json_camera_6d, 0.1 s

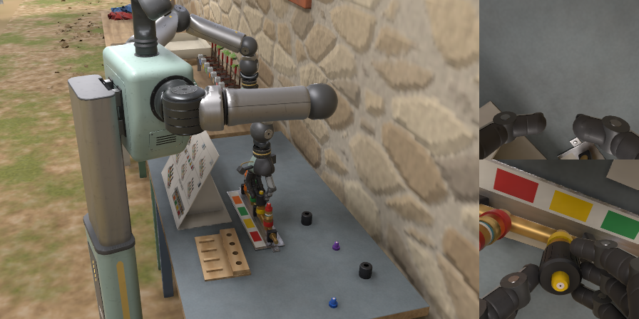R 74 116 1738, 1 90 44, -63 -34 70, 31, tips 0 -24 145, 23 18 146, 0 24 147, -23 17 146. L 40 -158 2098, 1 89 45, 91 17 -37, 20, tips 0 20 129, 23 -102 129, 0 -18 130, -23 -102 129. Base. Camera 1006, 0 -89 -45
{"right": {"position": [0.074, 0.116, 1.738], "rotation": [-0.773, 0.291, -0.564, -0.634, -0.335, 0.697], "gripper": 0.031, "thumb": [0.000, -0.024, 0.145], "index": [0.023, 0.018, 0.146], "middle": [0.000, 0.024, 0.147], "ring": [-0.023, 0.017, 0.146]}, "left": {"position": [0.040, -0.158, 2.098], "rotation": [0.407, -0.417, 0.813, 0.913, 0.175, -0.368], "gripper": 0.020, "thumb": [0.000, 0.020, 0.129], "index": [0.023, -0.102, 0.129], "middle": [0.000, -0.018, 0.130], "ring": [-0.023, -0.102, 0.129]}, "base": [0.000, 0.000, 0.000]}

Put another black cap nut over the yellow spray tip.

{"right": {"position": [0.074, 0.117, 1.739], "rotation": [-0.976, 0.109, -0.189, -0.218, -0.433, 0.875], "gripper": 0.015, "thumb": [0.000, -0.019, 0.144], "index": [0.023, 0.018, 0.145], "middle": [0.000, 0.017, 0.145], "ring": [-0.023, 0.017, 0.146]}, "left": {"position": [0.040, -0.157, 2.098], "rotation": [0.407, -0.417, 0.813, 0.914, 0.176, -0.367], "gripper": 0.020, "thumb": [0.000, 0.020, 0.129], "index": [0.023, -0.103, 0.129], "middle": [0.000, -0.018, 0.130], "ring": [-0.023, -0.102, 0.129]}, "base": [0.000, 0.000, 0.000]}
